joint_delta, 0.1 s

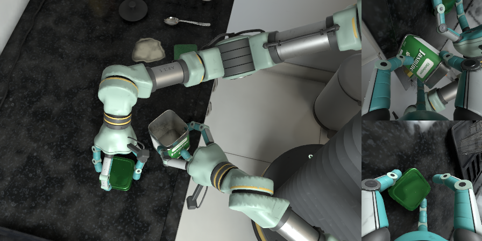R joints 43 32 -11 63 -148 96 162, 654 -348 31, 43 44 -79, 89 -34 30, 76, tips 0 -55 147, 30 17 145, -40 28 146. L joints 49 -11 -64 73 -143 55 32, 484 -322 73, 18 -82 -54, 90 -8 42, 64, tips 0 48 146, 24 -14 143, -37 -25 146. Torso joints 399. Camera 625 -69 880, -20 -35 -92, -86 51 -1

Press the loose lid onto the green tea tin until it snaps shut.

R500500500500500499499457t500522497i487493495m521480494 L499499499496502499497480t500477496i491505498m523519493
